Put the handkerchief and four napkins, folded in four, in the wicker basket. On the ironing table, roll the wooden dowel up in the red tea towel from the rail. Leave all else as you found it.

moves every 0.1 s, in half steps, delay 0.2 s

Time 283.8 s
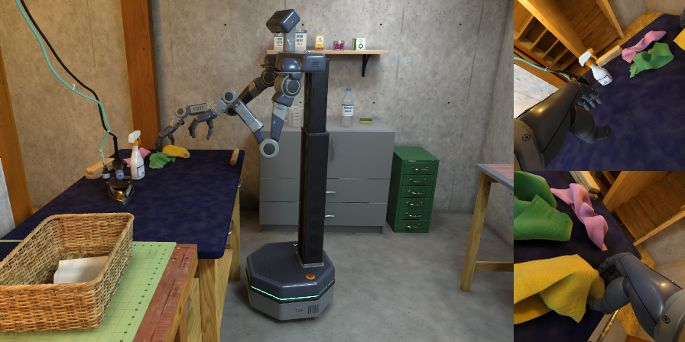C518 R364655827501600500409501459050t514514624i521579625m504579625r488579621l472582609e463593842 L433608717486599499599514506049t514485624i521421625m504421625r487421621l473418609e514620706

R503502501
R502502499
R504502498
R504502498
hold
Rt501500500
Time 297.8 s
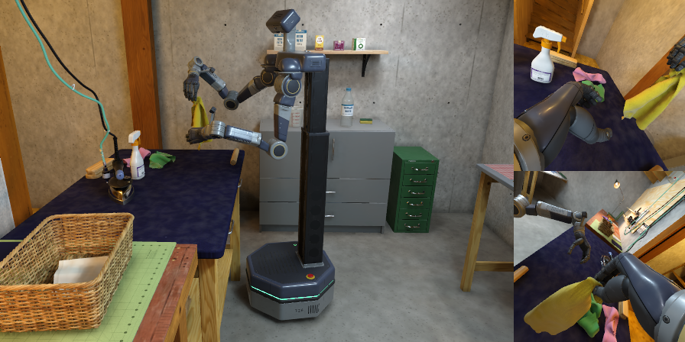C518 R415576794499597474497474403000t515538625i522551626m504550626r488547621l473548610e463586852 L428614740502543590600500498059t515490624i521416625m504416625r487415621l473413609e523623711

hold
hold
hold
hold
hold
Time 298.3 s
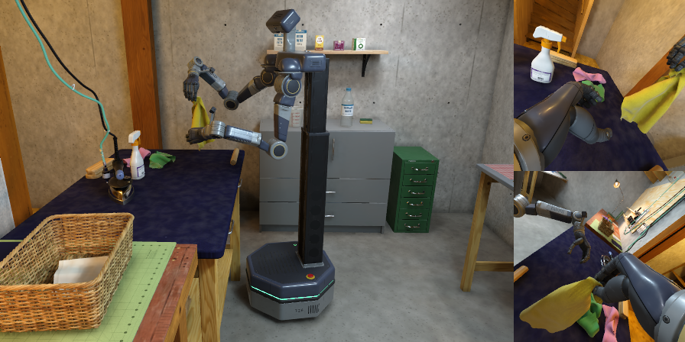C518 R414576794499597474497474403000t515538625i522551626m504550626r488547621l473548610e463586852 L428614740502542590600500498059t515490624i521416625m504416625r487415621l473413609e523623711

hold
hold
hold
hold
hold
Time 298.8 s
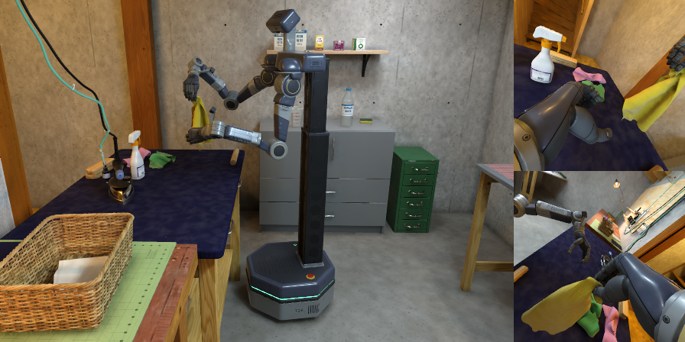C518 R414576794499597474497474403000t515538625i522551626m504550626r488547621l473548610e463586852 L428614740502543590600500498059t515490624i521416625m504416625r487415621l473413609e523623711

hold
hold
hold
hold
hold
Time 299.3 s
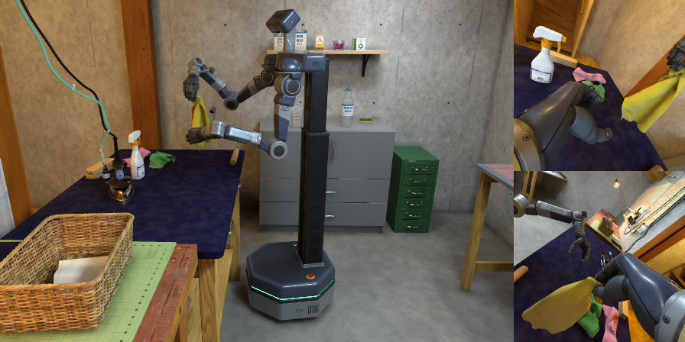C518 R414576794499597474497474403000t515538625i522551626m504550626r488547621l473548610e463586852 L428614740502543590600500498059t515490624i521416625m504416625r487415621l473413609e523623711

hold
hold
hold
hold
hold
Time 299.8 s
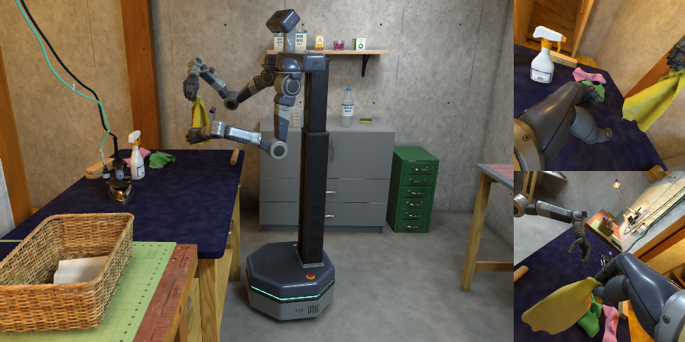C518 R414576794499597474497474403000t515538625i522551626m504550626r488547621l473548610e463586852 L428614740502543590600500498059t515490624i521416625m504416625r487415621l473413609e523623711

hold
hold
hold
hold
hold
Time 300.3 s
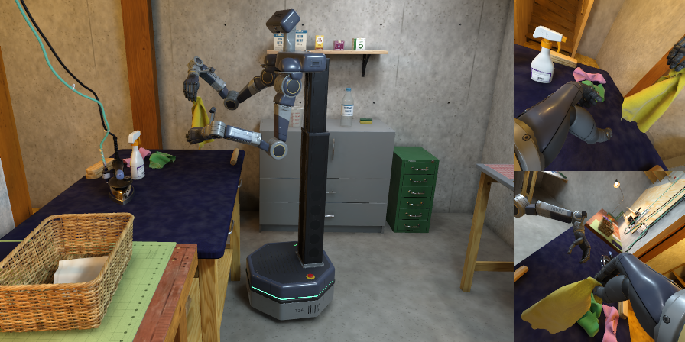C518 R414576794499597474497474403000t515538625i522551626m504550626r488547621l473548610e463586852 L428614740502543590600500498059t515490624i521416625m504416625r487415621l473413609e523623711

hold
hold
hold
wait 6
R505498497501488511500e498492505
R509496496503478519500e497484513
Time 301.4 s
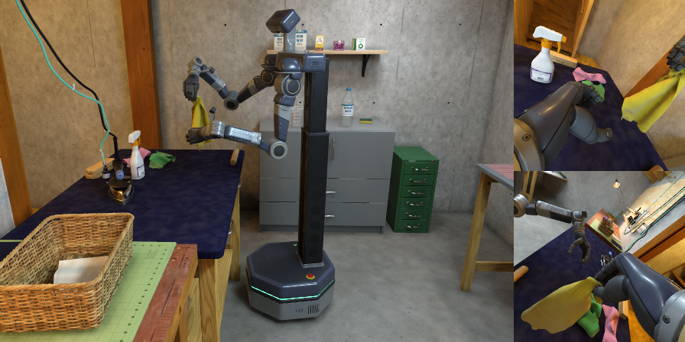C518 R414576794499597474497474403000t515538625i522551626m504550626r488547621l473548610e463586852 L428614740502543590600500498059t515490624i521416625m504416625r487415621l473413609e523623711

R510496497503474521500e497480517
R510496497503474519500e496484511
R508496498503474519500e496484511
R508496498503474521500e498482514
R508498498503474521500e496482511
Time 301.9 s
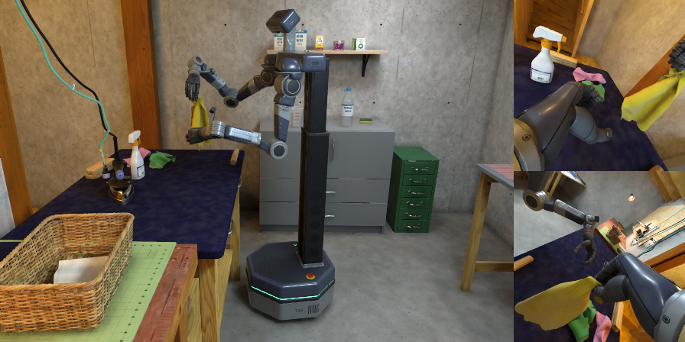C518 R416575793489596475521478405000t515538625i522551626m504550626r488547621l473548610e462582856 L428614740502542591600500498059t515490624i521416625m504416625r487415621l473413609e523623711

R509496496501474520500e499482512
R509496496501474520500e498478514
R510498497503476519500e498484510
R511498499503476519500e498484510
R508496498503474521500e499480512
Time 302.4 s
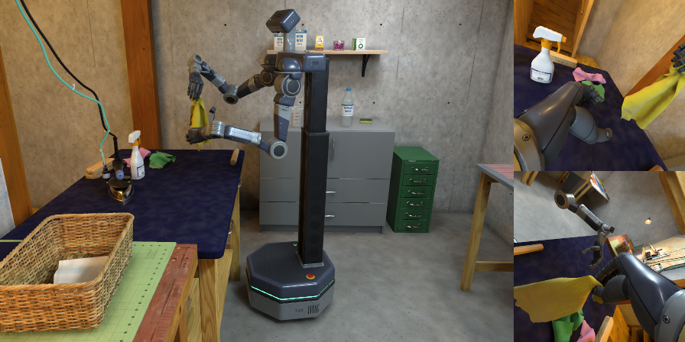C518 R417575793476593473548487413000t515538625i522551626m504550626r488547621l473548610e462577860 L428614740502542590600500498059t515490624i521416625m504416625r487415621l473413609e523623711

R508498498503474521500e496482506
R510498497503474519500e496488502
R508496498503474519500e498486505
R508496498503474521500e499478512
R508498498503474521500e501482511
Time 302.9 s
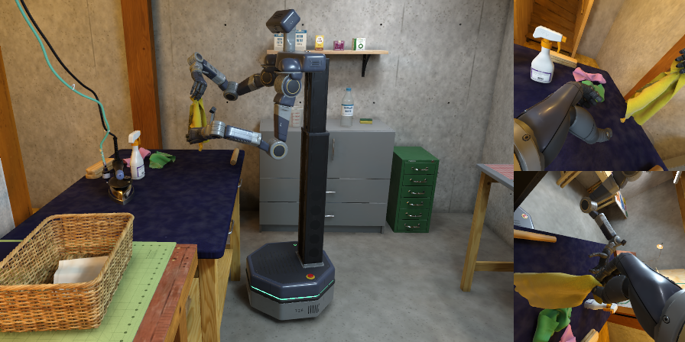C518 R418574792466589468569500428000t515538625i522551626m504550626r488547621l473548610e462573862 L428614740502543590600500498059t515490624i521416625m504416625r487415621l473413609e523623711

R508498498503476519500e501480511
R510498497503476519500e502478513
R508498498503476519500e503486510
R506498499501484511500
Rt501517494
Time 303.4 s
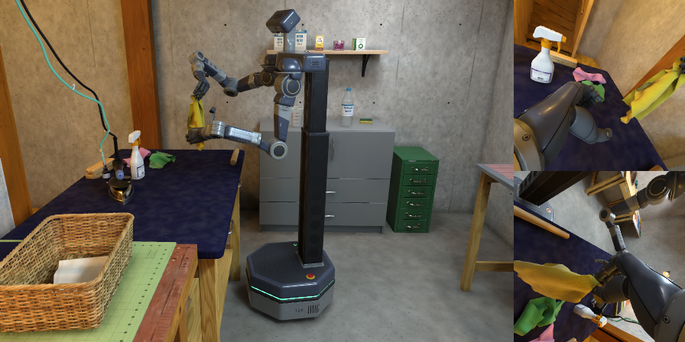C518 R419574791458582461583517447000t515538625i522552626m504550625r488547621l473548610e462567865 L428614740502542590600500498059t515490624i521416625m504416625r487415621l473413609e523623711

R502498499
hold
hold
hold
R504498498501500502500
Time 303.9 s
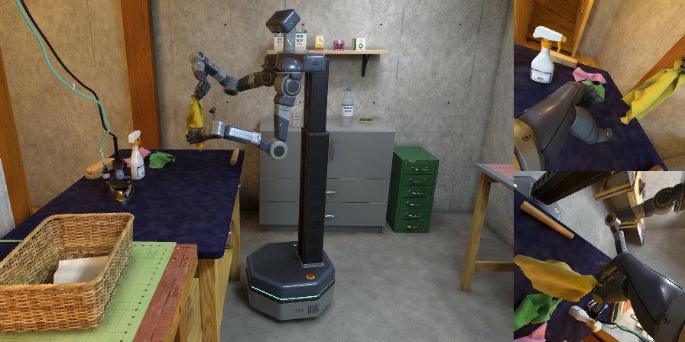C518 R420573791458581459585519451000t515539625i522552626m504550625r488547621l473548610e462567865 L428614740502543590600500498059t515490624i521416625m504416625r487415621l473413609e522623711

hold
hold
hold
hold
hold
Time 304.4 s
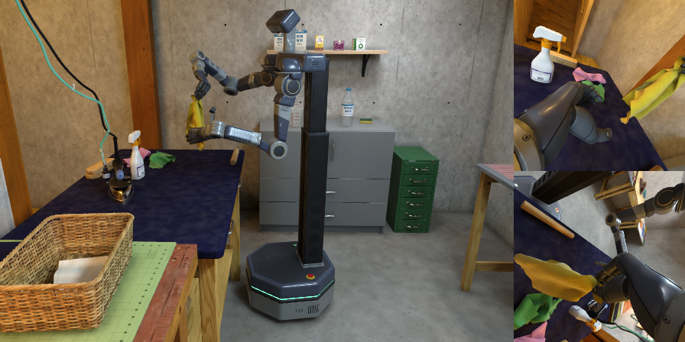C518 R420573791457581460585520451000t515539625i522552626m504550625r488547621l473548610e462567865 L428614740502543590600500498059t515490624i521416625m504416625r487415621l473413609e523623711

hold
R513500498500498500500 L493504517502508499500t500499500i500501500m500501500r500501500l500501500
R522500496500496500500 L485508537504518498500m499500500r500502500l500502500
R526498494500496500500e506500508 L479508544504520500500t500491500i499505500m500502500
R526498494500494500500e504492509 L478506542504518500500t500498500i500503500m500502500r500502500l499502500
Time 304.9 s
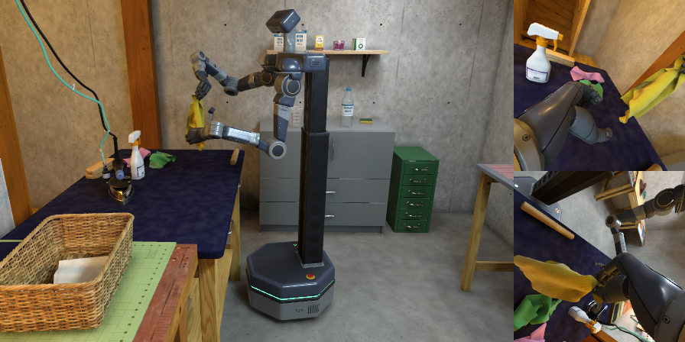C518 R421573791458581459585520452000t515539625i522552626m504550625r488547621l473548610e462567865 L426615743507542591600500493059t515490624i521416625m504416625r487416621l473414609e521623710

R526498494500494500500e503494505 L480506541505518497500t501490499i500506500m500503500
R529498495500494500500 L481508543504520498500t500501500i500501500r500502500l500502500
R527500496500494500500 L481508543504518500500l500501500
R526498494499494498500 L480508541504518500500t500503500i500499500m500502500r500502500l500502500
R526498494499496498500 L478508542504518500500t500501500
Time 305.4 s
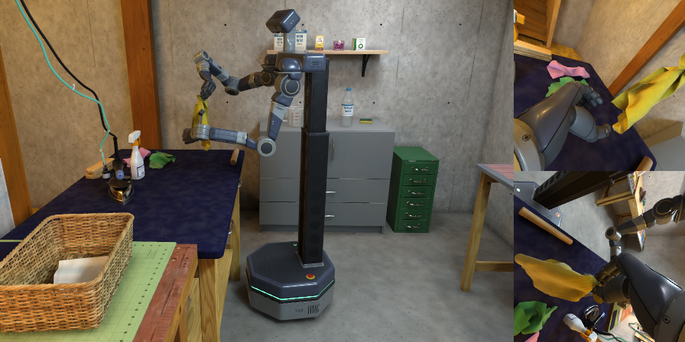C518 R428573789460581457588520456000t515539625i522552626m504550625r488547621l473548610e464567867 L421617755525537589596499474048t515483624i521421625m504419625r487418621l473417609e509619708

R526498494500496500500 L478508542504518498500t500499500i500502500m500503500r500502500l500502500
R526498494500494500500e503496505 L481508543504518498500t500492500i500504500m500501500
R528498493500494500500e504490509 L481506543504518500500t500498500i500502500m500502500r500503500l500502500
R528500493500494500500e504494507 L481508543504518500500t500490499i500505500m500503500
R524500495500496500500 L484508539504518498500t500502500i500499500m500501500
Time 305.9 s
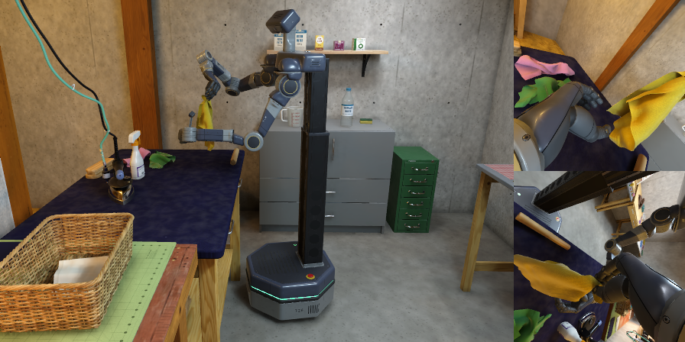C518 R436573788463581455590519461000t515539625i522552626m504550625r488547621l473548610e465567869 L414620769543533584589500455043t515481624i521423625m504422625r487421621l473420609e493611710

R516498497 L491504522502510499500i500499500
R505498497500498500500 L498498505
hold
hold
R504498498 Lt500501500
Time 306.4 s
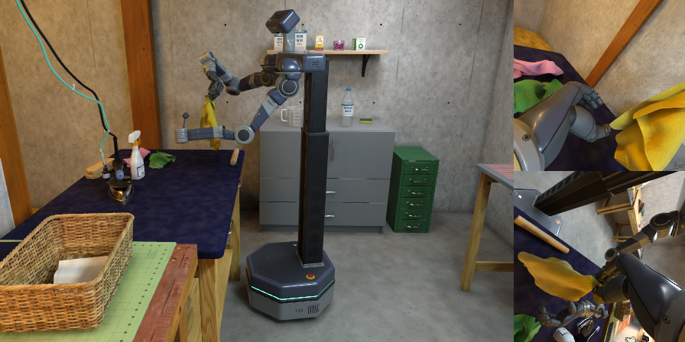C518 R438573787464581454591519463000t515539625i522552626m504550625r488547621l473548610e465567869 L412621774550531581585500448044t515482624i521423625m504423625r487423621l473420609e486605712

hold
hold
hold
hold
hold
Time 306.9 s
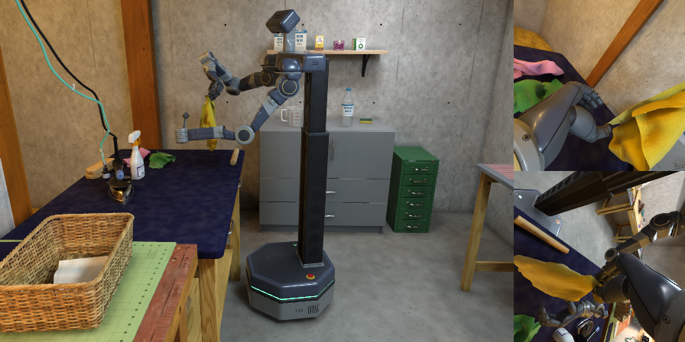C518 R439573787464581454591519463000t515539625i522552626m504550625r488547621l473548610e465567869 L412621774550531581585500448045t515483624i521423625m504423625r487423621l473420609e486606712

hold
hold
hold
hold
hold
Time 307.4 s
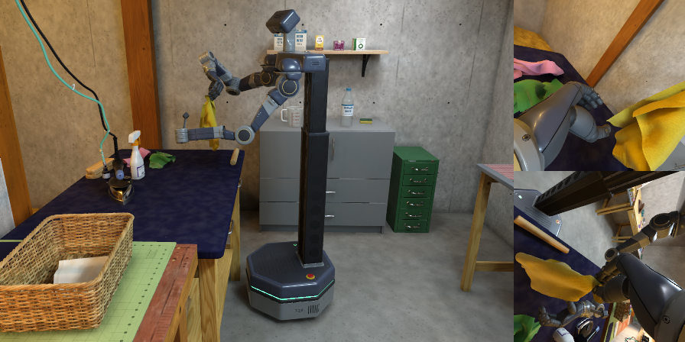C518 R439573787464581454591519463000t515539625i522552626m504550625r488547621l473548610e465567869 L412621774550531581585500448045t515483624i521423625m504423625r487423621l473420609e486606712

hold
hold
hold
hold
hold
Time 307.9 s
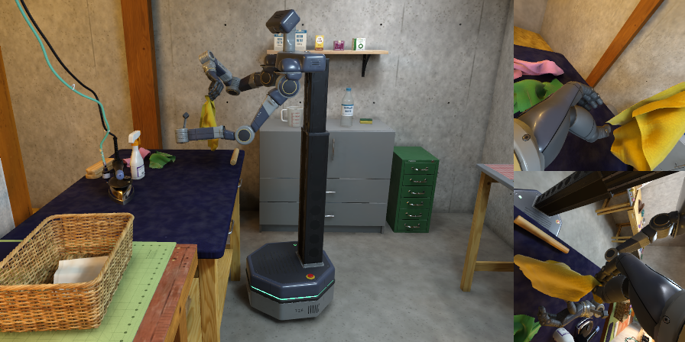C518 R439573787464581454591519463000t515539625i522552626m504550625r488547621l473548610e465567869 L412621774550531581585500448045t515483624i521423625m504423625r487423621l473420609e486606712

hold
hold
hold
hold
hold
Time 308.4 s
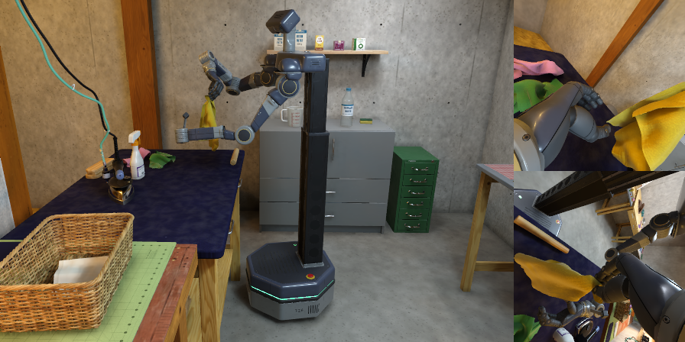C518 R439573787464581454591519463000t515539625i522552626m504550625r488547621l473548610e465567869 L412621774550531581585500448045t515483624i521423625m504423625r487423621l473420609e486606712

hold
hold
hold
hold
hold
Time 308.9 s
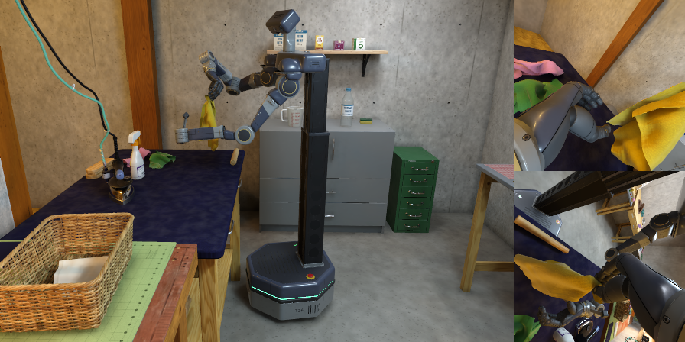C518 R439573787464581454591519463000t515539625i522552626m504550625r488547621l473548610e465567869 L412621774550531581585500448045t515483624i521423625m504423625r487423621l473420609e486606712

hold
L503500501i500501500m500501500
L510504511
L516508523502502499500t500499500m500500501r500501500l500501500
L520510528m500501500
L520510528502500499500l500501500
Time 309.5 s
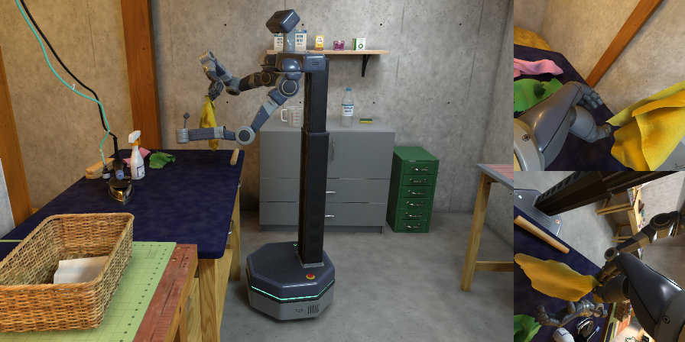C518 R439573787464581454591519463000t515539625i522552626m504550625r488547621l473548610e465567869 L413622777550530581585500447044t515483624i521424625m504424625r487423621l473421609e487606713

L520512528502500499500t500499500i500501500l500501500
L519512529r500501500l500501500
L518510527502502499500t500493499i500503500m500502500l500501500
L520510526t500499500i500500501m500500501r500501500l500501500
L520510526502500499500t501492499i500504500m500502500
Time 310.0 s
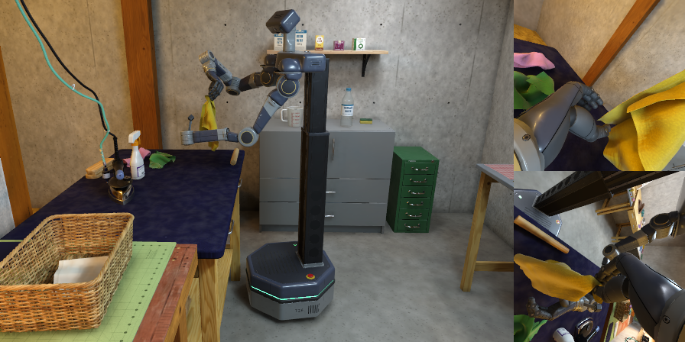C518 R439573787464581454591519463000t515539625i522552626m504550625r488547621l473548610e465567869 L418625785551529581584500446041t515481624i521425625m504425625r487424621l473422609e490609716

L519510524502500499500t500502501i500500499m500501500
L512506514i500500499m500501499
Li500498500
L504498498t500502500m500499500
hold
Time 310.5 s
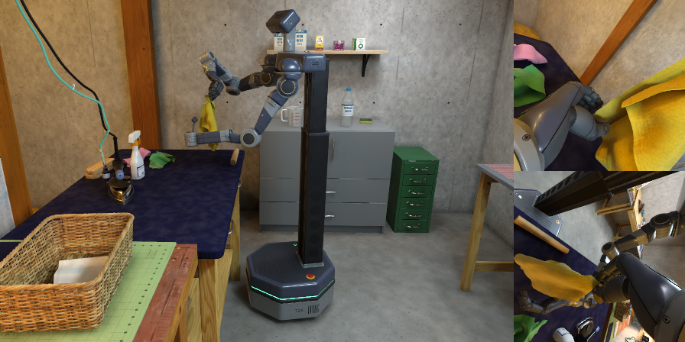C518 R439573787464581454591519463000t515539625i522552626m504550625r488547621l473548610e465567869 L421628790552528581584500446039t515480625i521426625m504426625r487425621l473423609e492611718

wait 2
Lt500495500i500504500m500504500r500504500l500504500
Lt500494500i500505500m500505500r500505500l500505500
Li500505500m500505500r500505500l500505500
Lt500495500i500505500m500505500r500505500l500505500
Lt500496500i500505500m500505500r500505500l500505500
Lt500496500i500505500m500505500r500505500l500505500
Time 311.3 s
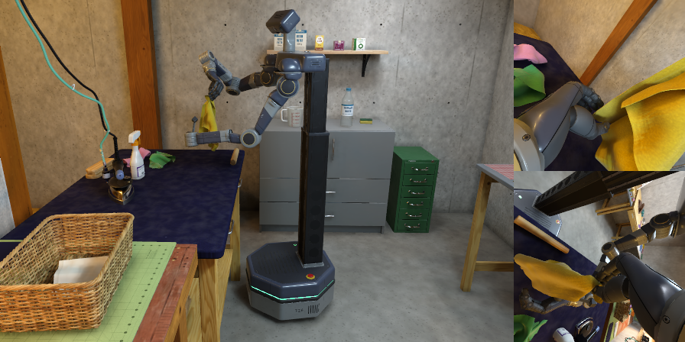C518 R439573787464581454591519463000t515539625i522552626m504550625r488547621l473548610e465567869 L421628790552528581584500446030t515475625i521431625m504430625r487430621l473428609e493611718

Lt500495500i500505500m500505500r500505500l500505500
Lt500495500i500505500m500505500r500505500l500505500
Lt500495500i500505500m500505500r500505500l500505500
Lt500495500i500505500m500505500r500505500l500505500
Lt500495500i500505500m500505500r500505500l500505500
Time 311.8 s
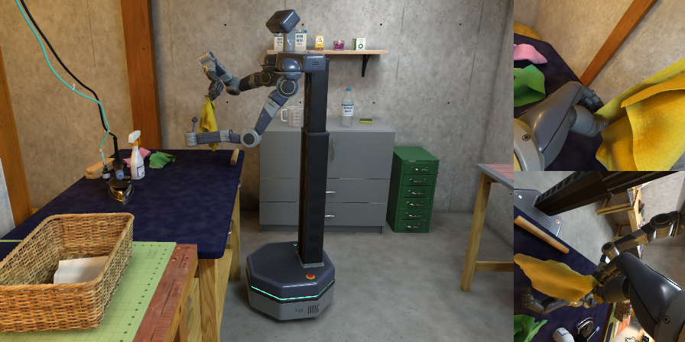C518 R439573787464581454591519463000t515539625i522552626m504550625r488547621l473548610e465567869 L421628790552528581584500446015t515468625i521438625m504438625r487438621l473436609e493611718

Lt500495500i500505500m500505500r500505500l500505500
Lt500495500i500505500m500505500r500505500l500505500
Lt500495500i500506500m500505500r500505500l500505500
Lt500495500i500506500m500505500r500505500l500505500
Lt500494500i500506499m500505500r500505500l500505500
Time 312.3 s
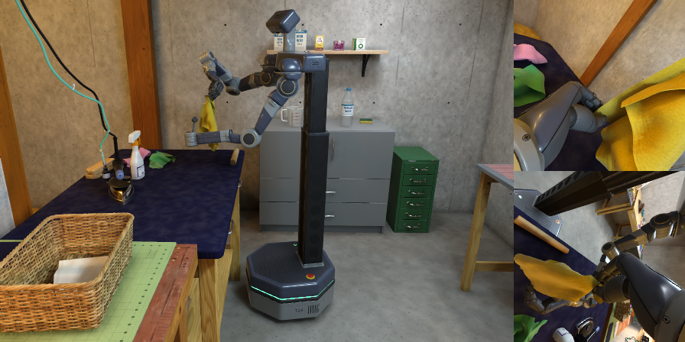C518 R439573787464581454591519463000t515539625i522552626m504550625r488547621l473548610e465567869 L421628790552528581584500446000t515461625i521446626m504446625r487445622l473443609e493611718

Lt500493499i500507498m500506499r500505500l500505500
Lt500494499i500504499m500502499r500504500l500504500
Lt500489496i499507498m500504498
Lt501483494i498510496m501505497
Lt501481493i498512496m501506497
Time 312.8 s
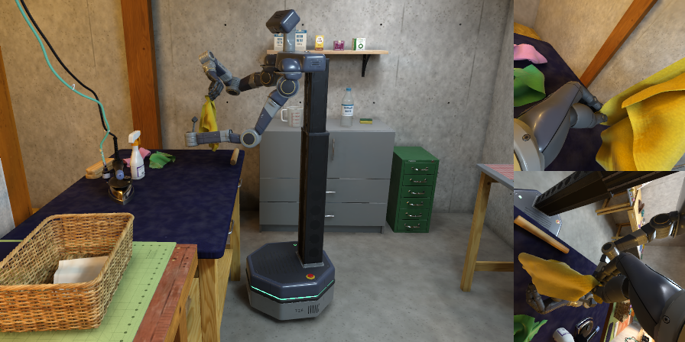C518 R439573787464581454591519463000t515539625i522552626m504550625r488547621l473548610e465567869 L421628790552528581584500446000t515461626i522449626m504449627r487452622l473450609e493611718

Lt501481493
hold
hold
hold
hold
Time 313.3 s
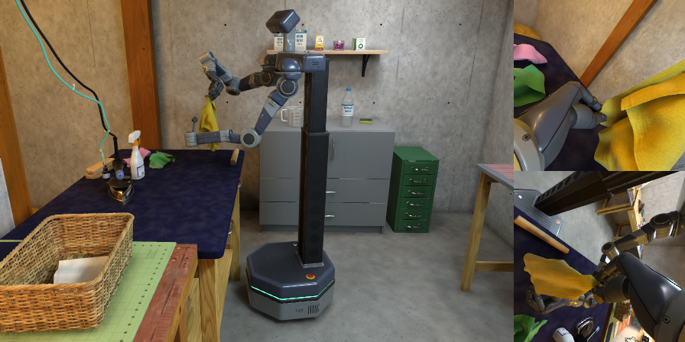C518 R439573787464581454591519463000t515539625i522552626m504550625r488547621l473548610e465567869 L421628790552528581584500446000t515460626i521449626m504450626r487453622l473451609e493611718

hold
hold
hold
hold
hold
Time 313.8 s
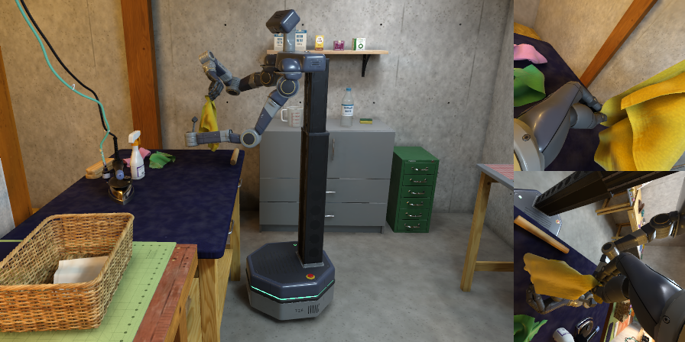C518 R439573787464581454591519463000t515539625i522552626m504550625r488547621l473548610e465567869 L421628790552528581584500446000t515460626i521449626m504450626r487453622l473451609e493611718

hold
hold
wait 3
R502500499497500499500 L500498482495498503500
R498502501 L500496464490494507500
R496502502495500498500 L501492453487492509500
